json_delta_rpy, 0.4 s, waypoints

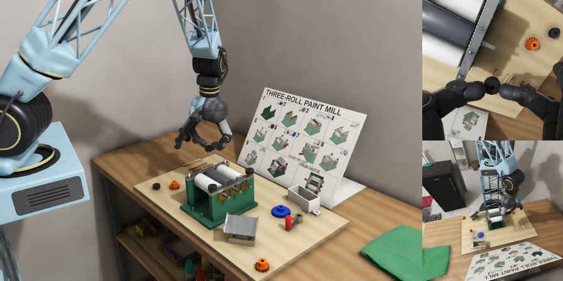R 581 117 169, -5 7 -100, -57 81 8, 18, tips 0 -22 158, 30 95 176, 0 19 160, -30 95 176. Base. Camera 84 -971 720, 39 83 -41, 89 -45 -6

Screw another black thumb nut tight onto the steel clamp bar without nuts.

{"arm": {"position": {"x": 28.3, "y": -33.6, "z": -0.9}, "rotation": {"roll": 0.1, "pitch": 0.1, "yaw": 32.8}, "grip": 0.02, "thumb": {"thumb_x": 0.0, "thumb_y": 6.5, "thumb_z": -3.8}, "index": {"index_x": 0.0, "index_y": -0.1, "index_z": 0.1}, "middle": {"middle_x": 0.0, "middle_y": -11.8, "middle_z": -5.9}, "ring": {"ring_x": 0.0, "ring_y": 0.5, "ring_z": -0.2}}}
